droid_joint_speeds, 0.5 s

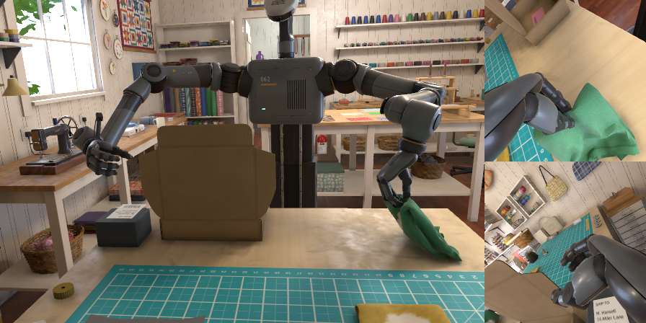R joints 74 79 -123 67 46 64 128, 631 -387 236, 2 97 -25, 100 -2 0, 45, tips 17 16 124, 26 77 125, 6 78 124, -15 77 121. L joints 35 70 -35 95 91 -82 -59, 544 367 120, -3 34 -94, -9 94 34, 0, tips 16 -36 125, 24 -52 125, 6 -52 126, -13 -48 121. Torso joints 778. Base. Camera 1529 218 470, -93 -26 -24, -26 97 -4

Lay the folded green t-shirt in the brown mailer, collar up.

[0.00, 0.00, 0.00, 0.00, 0.00, 0.00, 0.00, 0.53, 0.000, 0.000, 0.000, 0.000, 0.000, 0.000, 0.000, 0.000, 0.000, 0.000, 0.000, 0.000, -0.04, 0.10, 0.14, 0.10, 0.17, -0.04, 0.05, 1.00, 0.000, 0.000, 0.000, 0.000, 0.000, 0.000, 0.000, 0.000, 0.000, 0.000, 0.000, 0.000, 0.000, 0.000, 0.000, 0.000]
